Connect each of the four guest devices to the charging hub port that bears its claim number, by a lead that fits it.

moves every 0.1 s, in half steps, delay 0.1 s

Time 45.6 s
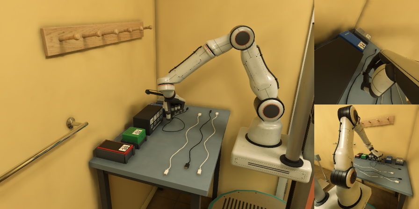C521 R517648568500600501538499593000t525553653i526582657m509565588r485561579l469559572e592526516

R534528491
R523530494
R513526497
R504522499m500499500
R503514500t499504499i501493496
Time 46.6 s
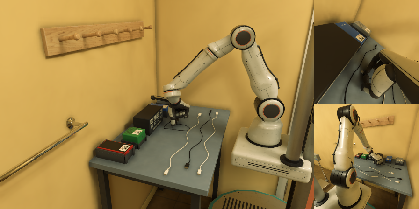C521 R523656566500600501538499593003t525550653i526583657m509565589r485561579l468559572e593526516

Rt500492500i499509499m500498505r500499502l500499502
Rt499490500i499510499m500499508r500499506l501497507
Rt499493501i499506500m500499508r500498505l501498505
Rt499498501m500500509r501497509l502498508
R502494499m500499507r500499505
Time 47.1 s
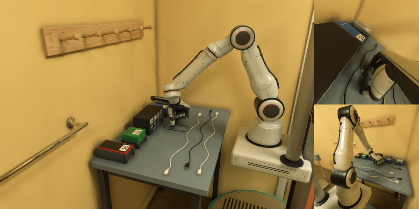C521 R523657566500600501538499593017t525540654i524593656m509563597r485559585l469557577e592526516

R502482499i500499500m500499507r500501505l501499506
R504468499m500500503r500500503
R506454498m500500502
R508452497r500499502
R506460498r500499502
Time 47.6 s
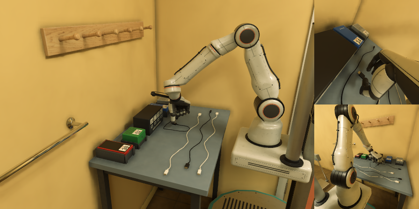C521 R524649566500600501538499593016t524541654i524593656m509562604r486558592l470555584e596524515

R504474499
R503488500
hold
hold
hold
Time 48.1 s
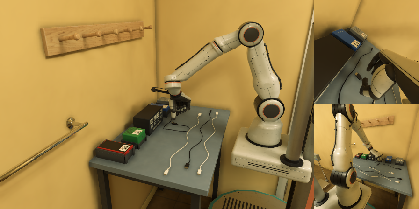C521 R524644565500600501538499593015t524541654i524593656m509562605r486557594l470555584e600522514

R500508500500502500500
R497520502500504500500t500502499i500498499m500500499r500500499l500500499
R495536504500506500500t500499500i500499500m499500501r499500500l501500500
R495546504500508500500t500502499i500498499m499500500r500500499
R495540504t500500501i500500501m500500501r500500501
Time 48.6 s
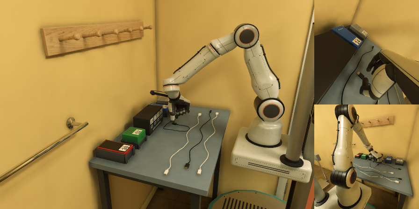C521 R523650566500600500541499591014t524541654i524592656m509562605r486557593l470555584e596524515

R500528503498502501500
R501520502
R503514500
R503508500
R502504499500500500500
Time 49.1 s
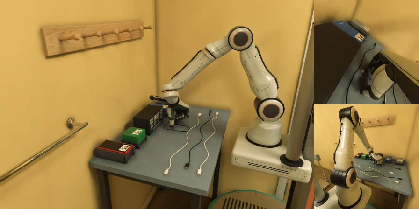C521 R522657566500600500543500590014t524542655i525591656m509562605r486557594l470555584e590527517

R502504499
R502504499500500500500t500505500i500496501
hold
Ri500496501
Rt500503500i500496501
Ri500496501
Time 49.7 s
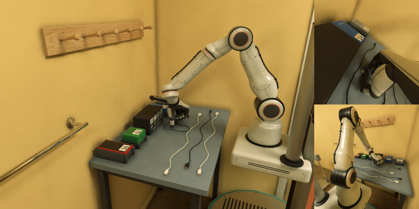C521 R522657566500600501543500590007t524546655i525587656m509562605r486557594l470555584e590527517

Rt500502500i500496501
Rt500503500i500496501
Rt501503498i501497499r500500499
Rt502514493i503487493m500500497r500501496l500501497
Rt503523487i504479487m500499495r500500496l501500496
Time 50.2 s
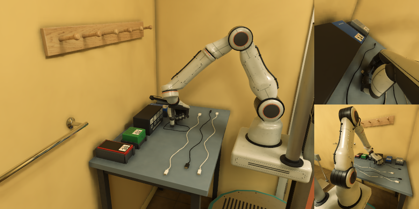C521 R522657566500600501543500590003t524549654i526583656m509562605r486557594l470555584e590527516

Rt503525486i504477486r500500496l501500496
Rt504526486i503476486m500500495r500500496l501501496
Ri501476486m500500495r500500496l501501496
Rr500501496
Rt506526486m500500496r500501496l500501497
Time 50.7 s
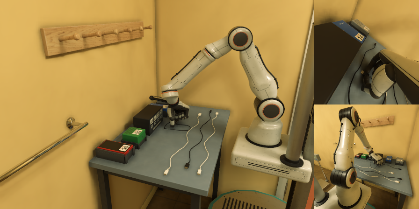C521 R522657566500600500543500590001t523550654i526583656m509562597r486557587l470557578e590527516

R503500500m500500496r500501496l500501497
R503492500
R501480502m500501496r499501497l500501497
R497464502500496500500
R488460504500494500500
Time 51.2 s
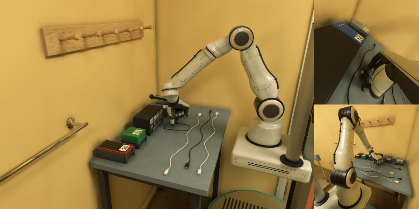C521 R522654566500600500542500591001t523550654i526582656m509562591r486558581l470558573e591526516

R476464509502494499500m500502499r500502499l500501499
R472474509502494499500
R473486508502496499500
R481494505r499502499
R491498502501498502500
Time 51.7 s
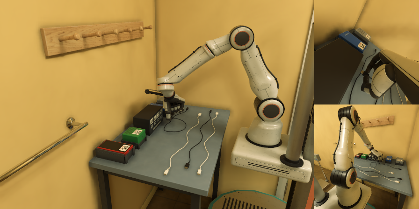C521 R516647568501600501538498592002t524550654i526582656m509564589r486560580l469560572e591526516

R501498502501498502500
hold
hold
R493498501
R482496504
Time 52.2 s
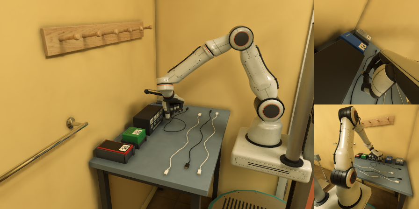C521 R515647569501600502537498593002t524550654i526582656m509564589r485561579l469560572e591526516

R478496504
R480496503500502500500
R484496502
R488496504
R492498506
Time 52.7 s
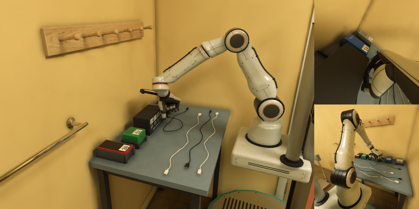C521 R509647570501600502538498592002t524550654i526582656m509564589r485561579l469560572e587529517

R495498504
R497498502
R497498502
R497498502501502502500
R496498501t507527485
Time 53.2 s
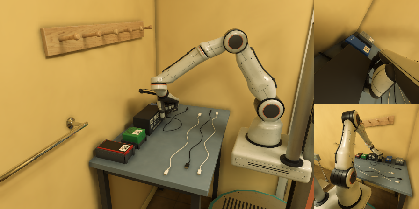C521 R508647570501600502538498592002t523550654i526582656m509564589r485561579l469560572e585530517

hold
hold
hold
R497496502498500501500
R495496504498502501500
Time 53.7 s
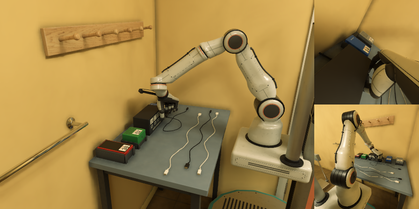C521 R507647570501600502539498592002t524550654i526582656m509564589r485561579l469560572e585530517

R494496505500502500500
R495498504500502500500
R494498502500502500500
R492498503500502500500
hold
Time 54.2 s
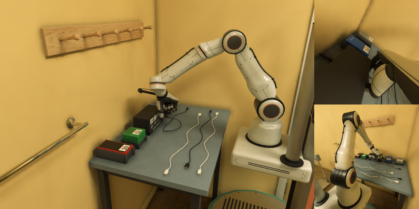C521 R507647570501600502541498591002t525550654i526583656m509564589r485561579l469560572e584530518

R492496506
R489496506
hold
R494498505500502500500
R494498505
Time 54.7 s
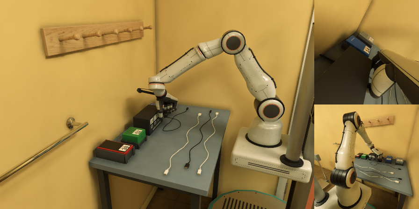C521 R506647571501600502542498591002t525550654i526583656m509564589r485561579l469560572e583531518

R491498505
hold
R491498505t506526485i505475483
R488498504
hold
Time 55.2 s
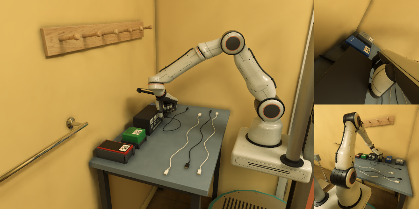C521 R505647571501600502543498590002t523551654i526583657m509564589r485561579l469560572e583531518

R487498506t505525485
hold
R487498506t504520489i503480488
Rt502507497i501493497
R492496503t502499500i498501500
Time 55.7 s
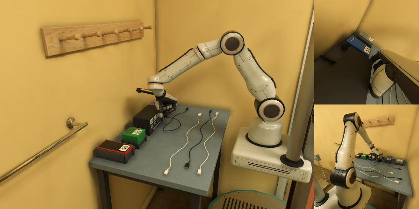C521 R506647571501600502544498590000t523552653i532582656m509564589r485561579l469560572e582532518

R488496504t500498501i494502501
R497498502t501497501i499502500
R500498500t501496501i499502500
Rt501493501i498506500m500499502r500499502l500499502
R503490500t502491501i498507499m500499508r500500505
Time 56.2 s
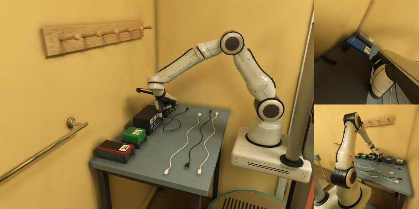C521 R504647571500600502543498590006t522548654i526586657m509564589r485561579l469560572e582532518

R509480498t502491500i498507499m500499508r500497508l501497507
R524472491498496501500t503494500i499502500m500500509r500499504l502496506
R540470483497492500500t502498500m500499508r500496506l501498507
R555478480497492500500t500502500i500498500m500499507r500498507l501499505
R558486477t499503500l500501504
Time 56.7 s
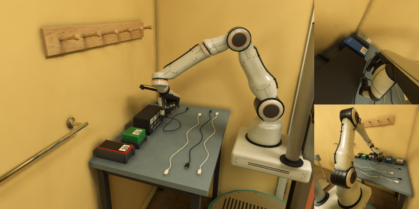C521 R511641569500600501539499592017t525539655i524592657m509562602r486557589l469555581e589527517

R546494481t499503500r500500503l501500503
R531498488500500500500r500500501
R516500495
hold
hold
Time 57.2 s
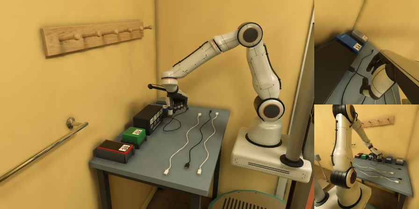C521 R520640565499600501537500593013t524542655i524591656m509562605r486557594l470555584e599523514

hold
R513496507500508500500t500499500
R524492514500518500500
R534490521500526500500
R541488526500534500500
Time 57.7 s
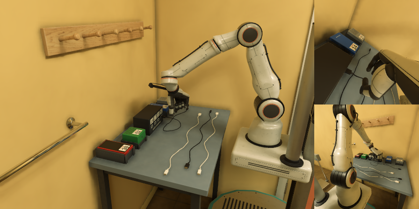C521 R523639567500600500546500589014t524541655i524591656m509562605r486557594l470555584e599523515

R542488528500536500500
R542490528499536498500
R543494529499534498500
R543494529502536499500
R543494529502536499500
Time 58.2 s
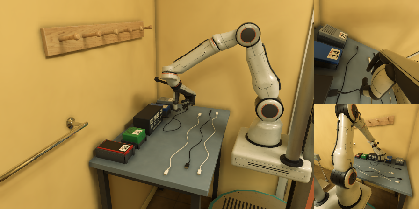C521 R534637575499600500572501569014t524541655i524591656m509562605r486557594l470555584e600523518

R543496529500536500500
R543498529499534498500
R542500528500534497500
R542502528502536499500
R544504527500536500500
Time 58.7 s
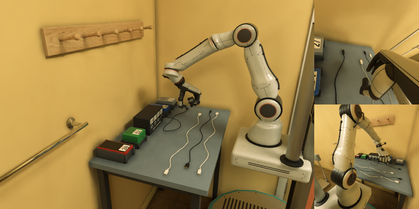C521 R546636583500600500592500540014t524541655i524591656m509562605r486557594l470555584e599524523

R545508528500534500500
R542512528502534499500
R542514528500534497500
R542516528499534498500
R544520527500536500500
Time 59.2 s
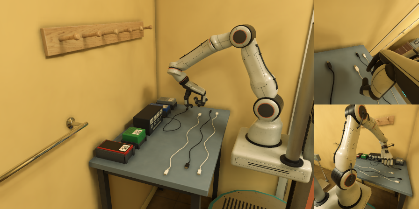C521 R557640591500600500600500508014t524541655i524591656m509562605r486557594l470555584e598526530

R541520526500534500500
R533518522500526500500
R526514517502520499500
R515506506502510499500
hold
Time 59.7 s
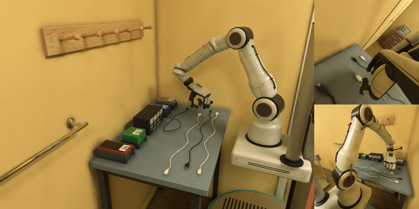C521 R566645598500600500598500482014t524541655i524591656m509562605r486557594l470555584e598528537

R502498499500500500500
hold
R500500500
R498508501
R497520502
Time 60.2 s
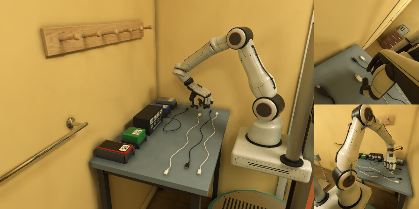C521 R566645598500600500598500481014t524541655i524591656m509562605r486557594l470555584e598529538

R495534504
R494544505
R495540504
R500530500
R503520500
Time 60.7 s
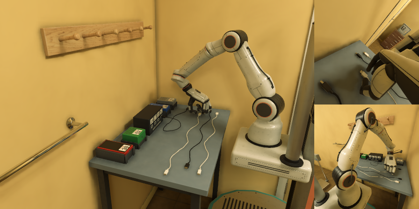C521 R565655599501600500598500481014t524541655i524591656m509562605r486557594l470555584e593532542

R503516500
hold
R502506499t500503500i500498501
Rt500505500i500497501
hold
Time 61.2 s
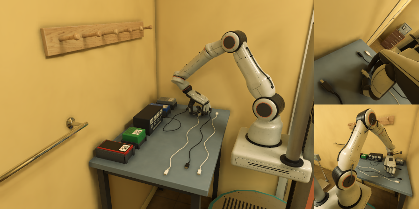C521 R565657599500600501598500481012t524543654i525590655m509562605r486557594l470555584e593533543

Ri500497501
Rt500502501i500497502
hold
Rt500502501i500497502
Rt500503500i500496501
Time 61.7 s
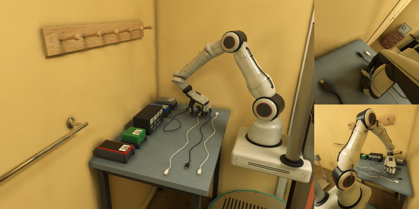C521 R565657599500600501598500481006t524547655i525586656m509562605r486557594l470555584e593533542

Rt500503500
Rt501503498i501497499
Rt502514493i502488494m500500497r500501497l500501497
Rt503523488i504479488m500500495r500500496l501500496
Rt504526487i505477487r500500496l501501496
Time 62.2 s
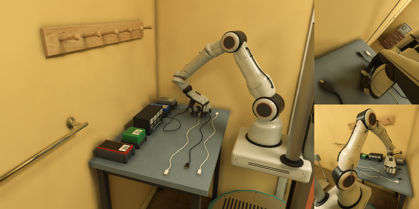C521 R565658599500600501598500481002t524549653i526583655m509562603r486557592l470556583e593533543

Rt504526487i504476487m500500495r500500496l501501496
Rm500500496r500500496
Rt505527486i505476486m500500496r500501496l500501497
Rm500500496r500501496l500501497
R500504497m500500496r500501496l500501497
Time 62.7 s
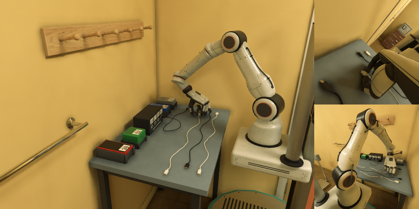C521 R565657599500600501598500481002t523549654i526582655m509562596r486557586l470557577e593533543

R500496497m500500496r500501496l500501497
R500486497m500501496r500501497l500501497
R498464494500496500500
R490446487500490500500m500502498r499502498
R476448476500480500500
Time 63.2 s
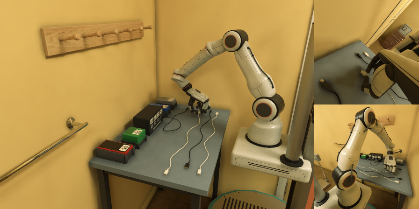C521 R564652598500600500599500484002t523550654i526582656m509563590r486558581l469559573e594532541

R464462464500470500500
R458472457500464500500r500502499
R458478457500462500500
R458482459500464500500
R459486461500464500500
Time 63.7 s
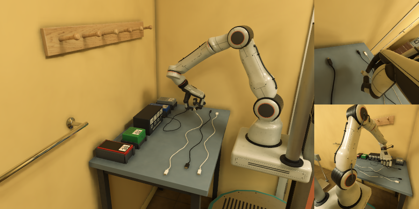C521 R554643588500600500599500514002t523550654i526582656m509564589r486561580l469559573e596527530

R459490461500464500500
R459492458498464501500
R458496459498464501500
R459498461500466500500
R458500459500464500500
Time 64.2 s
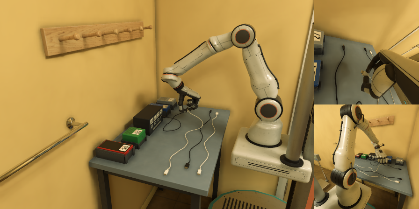C521 R542641577500600500588499547002t523550654i526582656m509564589r486561580l469559573e597525522

R459500458498464501500
R461502460498464501500
R459502461500464503500
R458506459500464503500
R461508460498464501500
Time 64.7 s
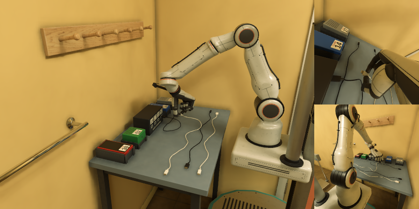C521 R530642565500600501567499575002t523550654i526582656m509564589r486561580l469559573e596524516

R459510461498464501500
R457512465500466503500
R449516474503472500500
R443518486504478499500
R452514500504488499500
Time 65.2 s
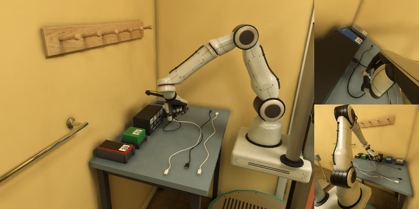C521 R516646556501600502540497591002t523550654i526582656m509564589r486561580l469559573e594525512

R468508508
R485502507501500502500
R498498504t505528485i506474485
hold
hold
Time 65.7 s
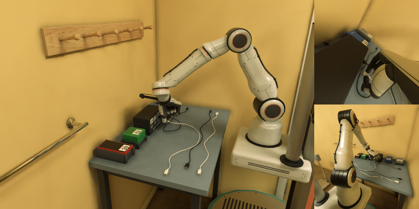C521 R510648557502600504537495593002t523550655i526582656m509564589r486561580l469559573e587528512

R494496502500498500500t505529483i506474483
R484494505
R481494508500496500500
R481494508
R487494506
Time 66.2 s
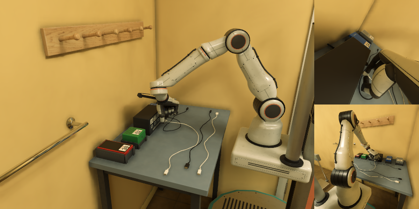C521 R506647558502600504535495594002t523550655i526582656m509564589r486561580l469559573e585529513

R491496505
R492498503
R492498503
R497498502
R497498502
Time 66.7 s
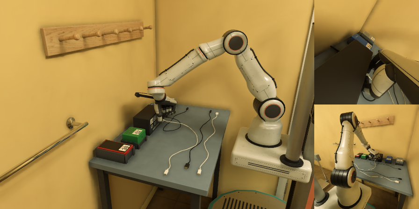C521 R503647559502600504535495593002t523550655i526582657m509564589r486561580l469559573e583530513

R497498502
R497498502
hold
hold
R496498501
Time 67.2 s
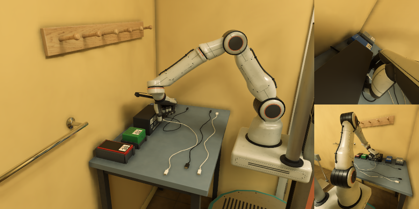C521 R503647559502600504535495593002t523550655i526582657m509564589r486561580l469559573e583531513

R494498502500502500500
R494498502
R494498502
R494498502500502500500
R491498502
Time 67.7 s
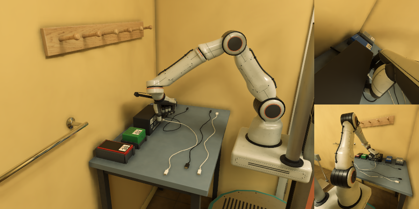C521 R503646560502600504537495593002t522550655i526582657m509564589r486561580l469559573e582531513

hold
R491498502501500502500
R491498502
R490498503498500501500
hold
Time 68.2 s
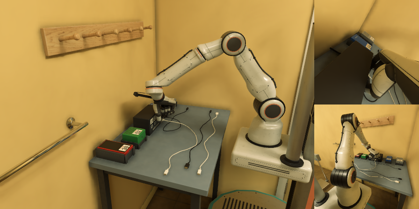C521 R502646560501600505538495592002t521550655i525582657m509564589r486561580l469559573e581532514

R491498502500500500500
hold
hold
hold
R493498501500500500500
R491498502
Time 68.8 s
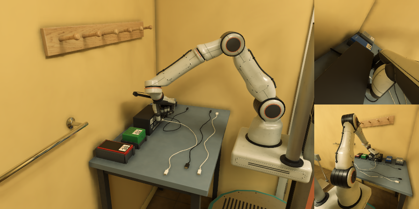C521 R501646560501600504539495592002t521550655i525582657m509564589r486561580l469559573e581532514

R491498502500500500500t508529484i506473482
R490498503500500500500
R488498501500500500500
R487498503500500500500
R487498503500500500500
